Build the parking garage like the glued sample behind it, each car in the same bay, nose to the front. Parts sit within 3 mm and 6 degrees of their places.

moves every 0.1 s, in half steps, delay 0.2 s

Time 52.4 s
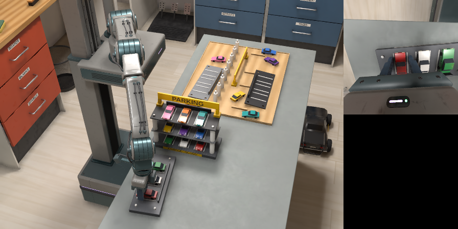C543 R460802470492600501522501598042e452706548

R525412541500500497500
R536400560
R542402574500500494496
R546408581
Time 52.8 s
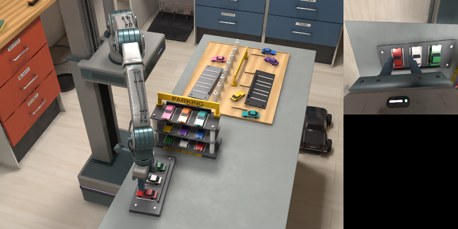C543 R463790474493600501521501598042e453694552

R549412584501500496495
R552416587500500494500
R554420591500500494500
R554424594500502494500
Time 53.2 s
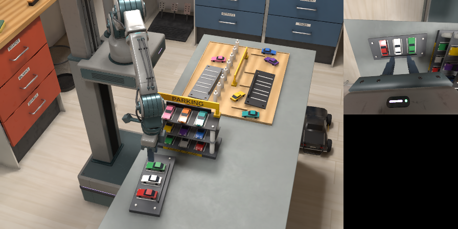C543 R474768492497600500521501598034e456667570

R558430598500500494500
R561438601500500494500
R561446604501500496500
R564458607501500493500
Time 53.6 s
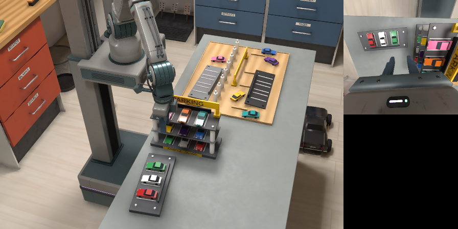C543 R484755509500600499522501598034e456655583

R565470608501500493500
R565484611500500494500
R567498612500500494500
R567514612500500494500
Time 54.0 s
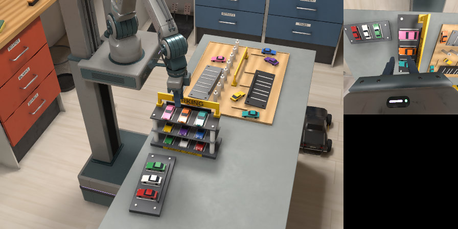C543 R497746531505600498522501598034e456645599

R565526611498500493500
R562538608498500493500
R562546605501500493500
R559554600501500493500
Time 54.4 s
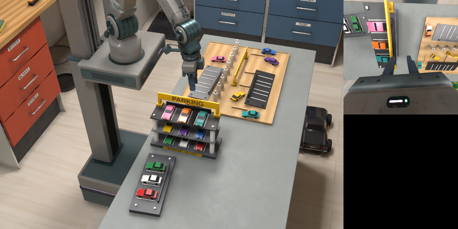C543 R511748554509600497522501598034e457641610

R558562598500500494500
R555570595499500496500
R552578590500500494500
R543584576500500494500
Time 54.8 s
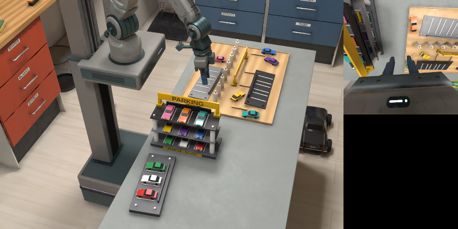C543 R523759575513599497522500598034e462641614

R535584559
R522568538500500497500
R510550518
R501528504
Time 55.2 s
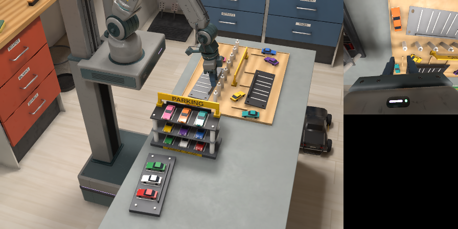C543 R533776591516599497522500598034e476647614

R499514501
hold
R500500500
hold
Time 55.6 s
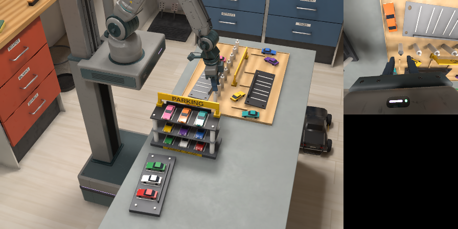C543 R534783594517599497522499598034e482650612

hold
hold
R500520500499500499500
R500542500499498499500
R501560501
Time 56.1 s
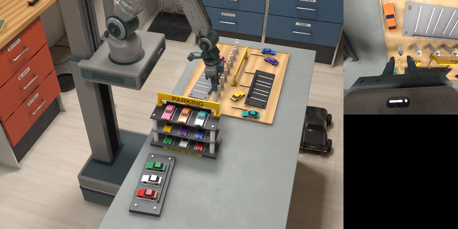C543 R534783594517598497522499598034e482650612

R501562499
R500548500
R500530500
R500514500
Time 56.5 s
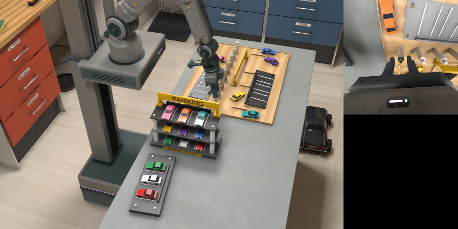C543 R534794594517598496521500598034e489656609

R500508500
hold
hold
R499500501499500499466
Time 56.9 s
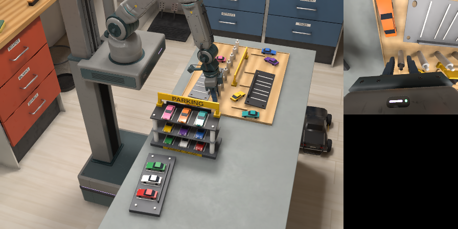C543 R534798594518598496521500598034e492659607

hold
hold
hold
hold
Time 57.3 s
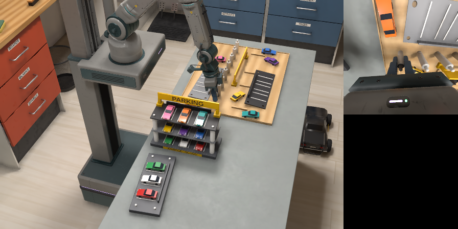C543 R534799594518598496521500598017e492659608

hold
R501482499
R499460496
R490428485
R481404471500502500500
R477390458
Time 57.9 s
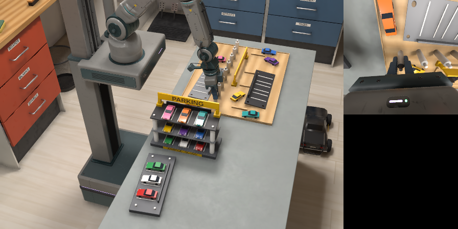C543 R534795593518598496521500598017e489657609

R474388452501504501500
R469392442501504501500
R462398433501504501500
R456408421500504500500
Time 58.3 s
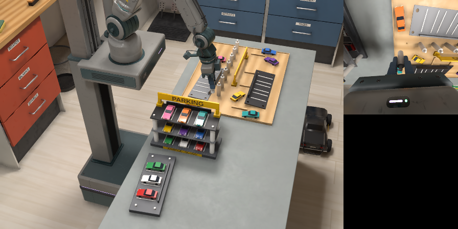C543 R530773586518598495523500597017e472645612

R452414414500504500500
R449424409500506500500
R446434403500506500500
R443446398500506500500
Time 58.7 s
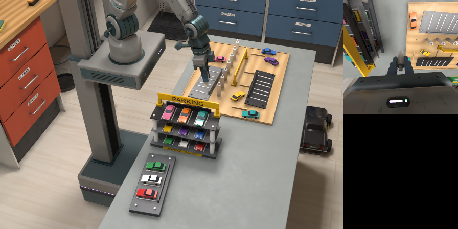C543 R521753570518598495526500597017e457639615

R439456393500506500500
R438468389500506500500
R436480388500506500500
R436494388500506500500
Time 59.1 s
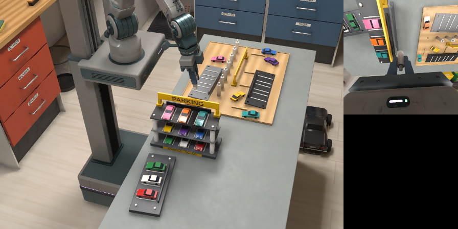C543 R509741550518598495530500596017e452639612

R436508388499508501500
R436520388499508501500e492532425
R438528389500506500500
R438536389500506500500
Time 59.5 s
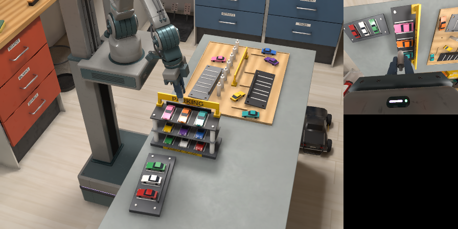C543 R495739526517598494534500594017e451643601

R439542393500506500500
R442548396497506500500
R442554396497506500500
R443558398497506500500
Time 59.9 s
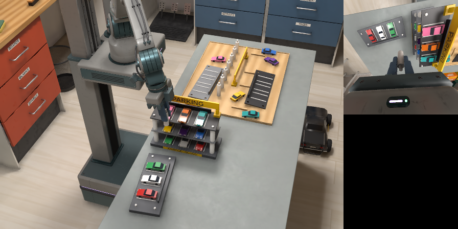C543 R482746504517598494538499592017e449652584

R445560399500506500500
R445564402500506500500
R446568403497506500500
R452570412497504500500
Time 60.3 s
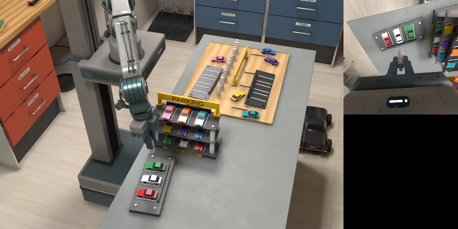C543 R470758482517598493542499591017e446668567

R458572423499504499500
R465578438
R475580454497504500500
R487566473499502501500
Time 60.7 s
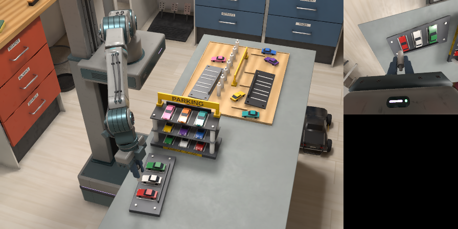C543 R459772464517598492545499589017e442690553

R498548490
R501528499
R501514501
hold
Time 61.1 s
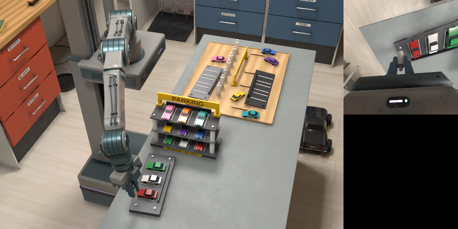C543 R456786458516598492546500589017e440705547

hold
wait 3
R500506500
R500514500
R500522500
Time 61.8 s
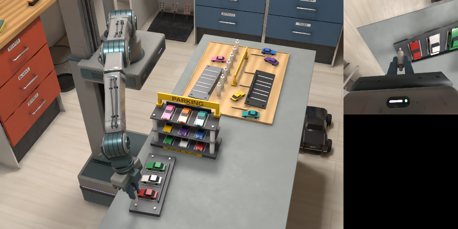C543 R456788458516598492546500589017e440706547

R500524500499500501500
R500522500
R500516500
R500512500
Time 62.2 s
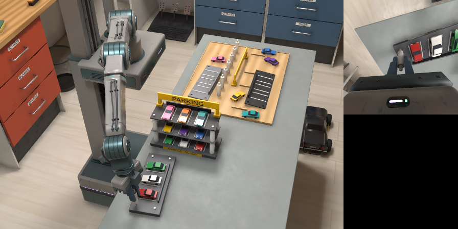C543 R456792458516598492546500589017e440708546

R500510500
R500510500
R500510500
hold
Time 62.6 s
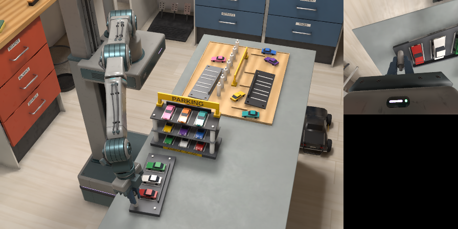C543 R456795458515598491546501589017e441710546

hold
R500502500500500500514
R500502500500500500513
R500502500
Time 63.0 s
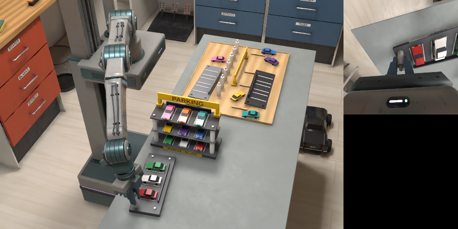C543 R456796458516598491546501589017e441710546

hold
hold
hold
R499480501
R500458503
